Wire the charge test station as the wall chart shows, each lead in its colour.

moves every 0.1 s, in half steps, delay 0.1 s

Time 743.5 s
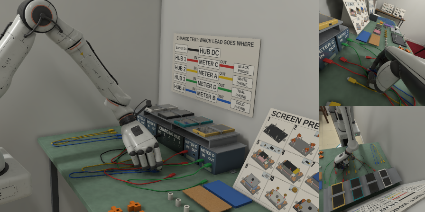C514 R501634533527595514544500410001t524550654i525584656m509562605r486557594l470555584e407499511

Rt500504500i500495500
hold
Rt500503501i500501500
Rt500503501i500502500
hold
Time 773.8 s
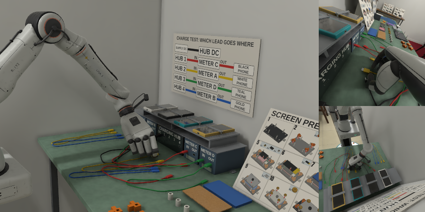C514 R496635565527595513543501410010t524544654i525590657m509562606r486557594l470555584e407508526

hold
hold
hold
R499506498498500499500
R499506498502500501500t500499501i500499500
R500508500510500506500
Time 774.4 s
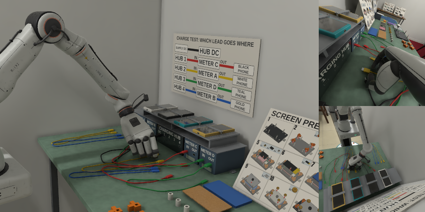C514 R496635565527595514543501410010t524545654i525590657m509562606r486557594l470555584e407507526

R499508498512500507500t500499501
R499506498507500504500
hold
Ri499500501
Rt500501500
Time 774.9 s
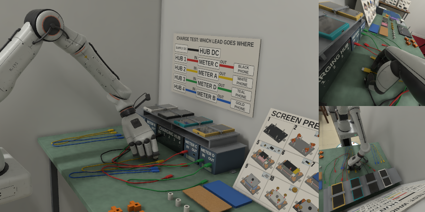C514 R496636566524595521543509410010t524544655i525588656m509562606r486557594l470555584e408506524

Ri499500502
hold
R496504501504500501500
Rt500504500i500497501
Rt500505500i501495501
R496506499502500501500i501495500
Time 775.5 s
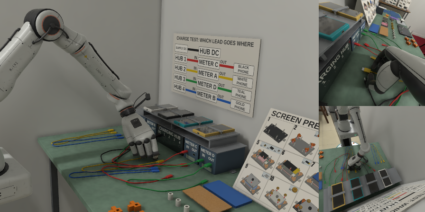C514 R496635566524595522543510410008t524546655i525588657m509562606r486557594l470555584e407505523

Rt500503499i500495500
Rt500503500i500496501
Ri500496501
Rt500503500i500496501
Rt500500499i500499500
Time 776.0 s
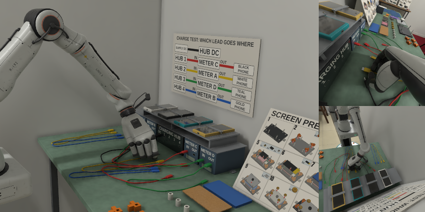C514 R496636566524594523543511410000t524551655i526581656m509561606r486557594l470555584e407505523

R498506501t501507496i501493496m500500497r500500497l500500498
Rt502514492i503487492m500499495r500500496l501500496
R498500499t502518491i503484491r500500496l501501496
R495490497m500500495r500500496l501501496
R495478497m500500495r500500496l501501496
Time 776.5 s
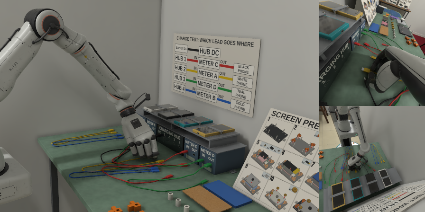C514 R496636566524594523543511410000t524551655i526580656m509561601r486557590l470556581e407505523

R493468498t502513494i503487493r500501496
R495470497t502508496i502491495m500500496r500501496l500501497
R497484497i502492496m500500496r500501496l500501497
Rm500500496r500501496l500501497
R499498498m500501496r500501496l500501497
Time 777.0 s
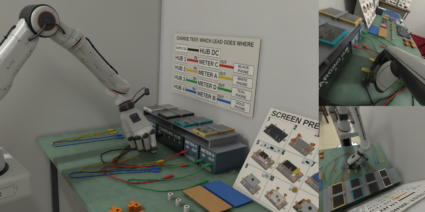C514 R495630565523594523543511410000t525552654i526581657m509561594r486558583l470558575e405502521

hold
R501490504m500502498r499502498l500501498
R506468515
R515456531
R524464549498500499500t501507497i501491495m500501499r500502499
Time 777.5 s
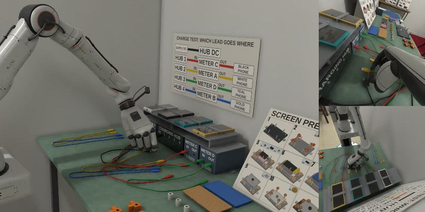C514 R496627567524594523543511410000t525552654i526581657m509563590r486560580l469559572e404502521

R529486558495500497500t501509496i501490494
R527512553t501511495i502488493
R526526541t502513494i503486492
R524524525t502515493i503485491
R520512513t503516492i504483490
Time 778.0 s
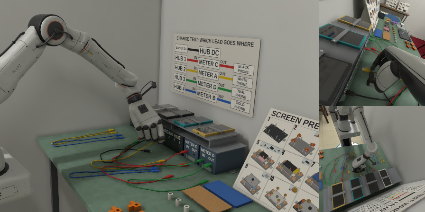C514 R503626580524595520543508410000t524552654i526580657m509564589r486561579l469559572e409511529

R509504504t503517491i504482489
R502500499t501512495i501489495
Rt499507497i497494498m500501499r499501499l500501500
Rt500505498i499495498
Rt500506497i499494497r500500499
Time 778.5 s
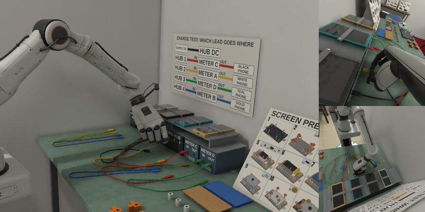C514 R506628583525595521543509410000t525557653i527575655m509565588r485562579l468560572e411513530

Rt501507497i501494497m500499500
Rl501499501
hold
Rr499500500
R499498496499496498500i501493497m500500501
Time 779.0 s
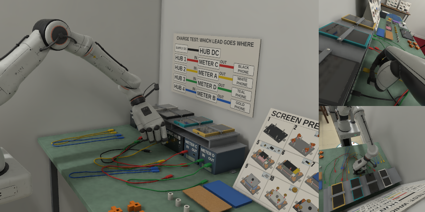C514 R506628583525595521543509410000t524557654i527575655m509564588r486562579l469559572e411513530

R496496495501490496500
R496496495503492497500
Rt501509496i501492496
R499498498t501508496i501493496
hold
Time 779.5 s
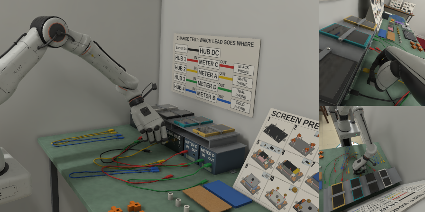C514 R506627582525594523548509413000t524557654i527574656m509564589r485561579l468559572e410511529

hold
R500498500
R502498501
R504498501
R506498500
R504498501
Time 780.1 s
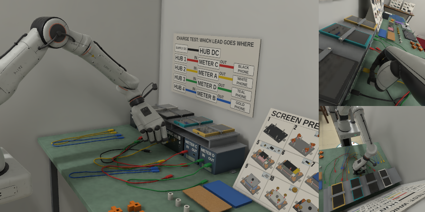C514 R506627583525594523547509412000t524557654i527574656m509564589r485561579l468559572e410512529

hold
Rt502510495i502491495
Rt502512494i502489494
Rt503514493i503487493
Rt503516491i503486491
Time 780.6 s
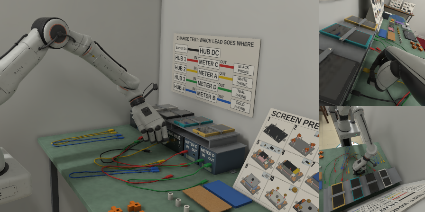C514 R506627583525594523547509412000t524557654i527574656m509564589r485561579l468559572e410512529

R505496503t503518490i503484490
R508496506i501483490
R508498506
Rt503518490
R505496505
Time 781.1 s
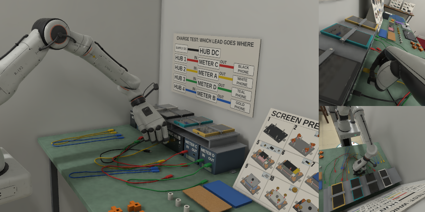C514 R507627583525594523547509412000t524558655i527574656m509564589r485561579l468559572e411513530

hold
hold
hold
hold
R507498504
R510498507
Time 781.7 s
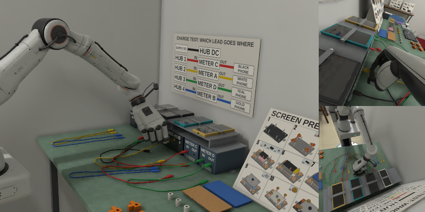C514 R507627583525594523547509412000t524558655i527574657m509564589r485561579l468559572e411513530

hold
hold
hold
hold
R501498498
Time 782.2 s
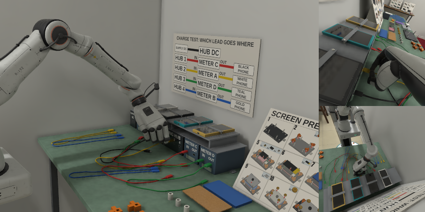C514 R508627584525594523547509412000t524558655i527574657m509564589r485561579l468559572e411513530

R499500496t503513492i503488492m500500503r500499502l501499502
R499500496t501501497i500500497m500495506r500498505l502496504
R499498498498500499500t499491501i497510500m500496512r501495510l501497510
R496500501489506499500t498490500i495512501m500498511r501497511l501498506
R489504499482512497500t499489501i497511501m500501508l501500504
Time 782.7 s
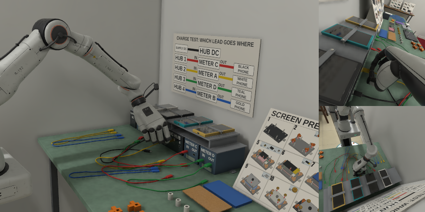C514 R508627584526594523547508412000t525556654i527576655m509560596r486558585l469556577e411513530

Rt500496499i499504500r500501505l501500502
R496500499496502499500m500501502l500500503
Rt500501500i500499500m499501502
Rl500500502
hold
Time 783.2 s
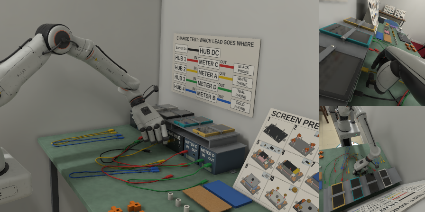C514 R507628583528595513543500410005t524547654i525586656m509561604r486558594l469556583e412517534

R488488501500498500500t500501500
R467470509500494500500t501504498i501496498m500501498r500500498l501500499
R450462514500486500500t500501499i500499499m500501500r500499500l501500500
R440472515500478500500t500504498i500496498m500500498r500500498l501500498
R438486515500474500500t501506498i501494498m500500495r500500496l500500496
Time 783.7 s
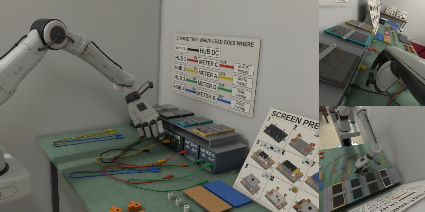C514 R500623585527595515548500412002t525550653i526584655m509562604r486557593l470556584e407512532

R440494515500472500500t501507497i501492497l501500496
R440498515501472502500t499497502i499502502m500500503r500500502l500500503
R440500515501470502500t499494503i499505503m500499505r500500503l500500503
R442504514500472500500
R444514514500478500500m500501502r500500501l500500501
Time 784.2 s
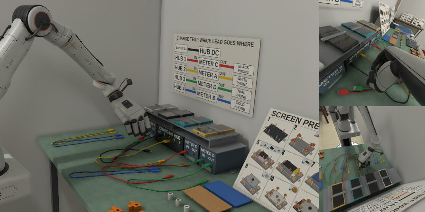C514 R483622590523595521570500428000t525551654i525583656m509561603r486557593l470555584e396502527

R450524514501486502500
R460528511501492502500
R471522506501496502500
R488508501
R497500497
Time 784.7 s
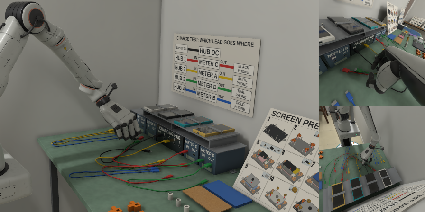C514 R471628594520595524578500437003t524549655i525585657m509562605r486557593l470555584e392500527

hold
hold
R499498498
R502500501500498500500t500501500i500499500
R517508516500496500500
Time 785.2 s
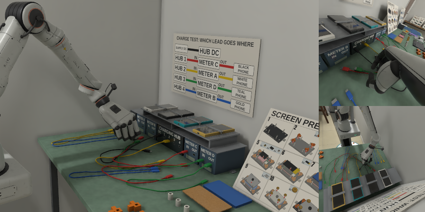C514 R471628594519595524578500438003t524549655i525585657m509562605r486557593l470555584e392500527

R531514531500492500500
R533518535500492500500
R527518528502494499500
R514518515502496499500
R507516502
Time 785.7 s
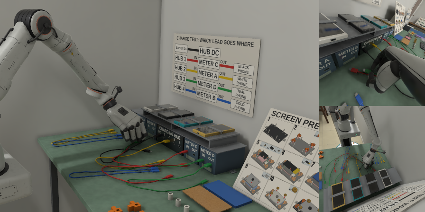C514 R478633602517595525582500442002t524550655i525584657m509562605r486557593l470555584e396506532

R505508496501508498500
R510502491501516498500
R512498490500518500500
R514498490500516500500
R509500493500510500500
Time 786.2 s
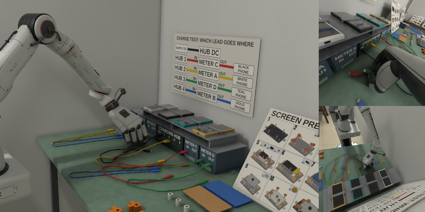C514 R480635601520595523575500434002t524550654i526584657m509562605r486557593l470555584e398509535

hold
hold
R499498490500488500500
R499500482500478500500
R501502481502480499500
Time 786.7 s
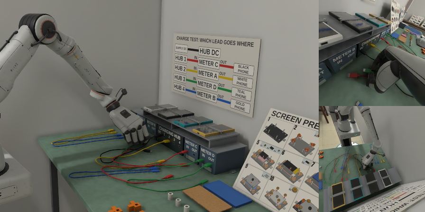C514 R481635599520595523577500436002t524550654i526584657m509562605r486557594l470555584e399509535

R501504487502486501500
R500506492501492502500i499500499
hold
R498502494t498499501
hold
Rt497499501
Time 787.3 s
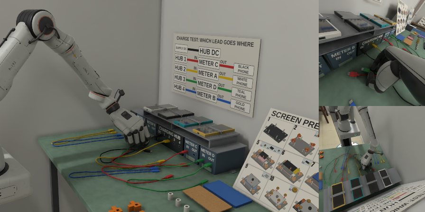C514 R481636598517595526583501444002t526550654i525584656m509562605r486557594l470555584e399506531

hold
R499504496i500500501
R501506496t497499501
R501506496t498503501i500497501
R501506496t499504501i501495500
Rt499499501i500494500
Ri501494499
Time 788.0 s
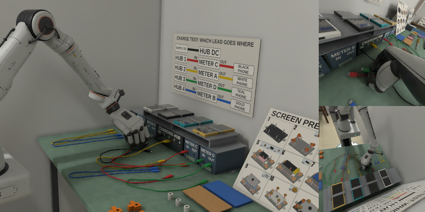C514 R481636598517595526583501444000t525551654i526581657m509562605r486557594l470555584e399506531

Ri501494499
Ri501495500
Rt499499501i500495500
Ri500495499
Rt499504499i500496497
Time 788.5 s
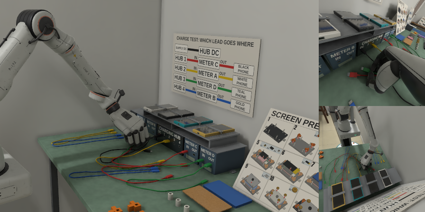C514 R481636598517595526583501444000t526549654i527574657m509562605r486557594l470555584e399506531

Rt500512496i502490494m500500496r499500496l501501497
Rt501519493i503486491m500500495l501501496
Rt501518493i503485491r500500496
Rt501519492i503485490m500500495r500500496l501501496
Ri503484490r500501496
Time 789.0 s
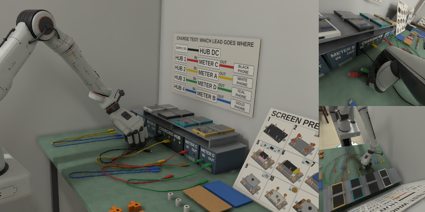C514 R481636598517595526583501444000t526553653i527570655m509562601r486557590l470556581e399506531

R501502496m500500496r500501496l501501497
R501492496i503484489m500500496r500501496l500501497
R500482494t501519491m500500496r500501496l500501497
R498470494m500500496r500501496l500501497
R496468495t501517492i503485490m500501496r499501497l500501497
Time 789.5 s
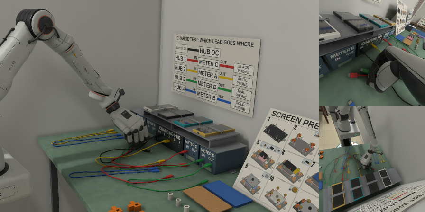C514 R481634597517595526583501444000t525553654i527570656m509562594r486558583l470558575e398505530

R496482495r499501497
R499494496i503484489m500502498r499502498
Rt502518491l500500499
Rm500501499r500502499
Ri503483488
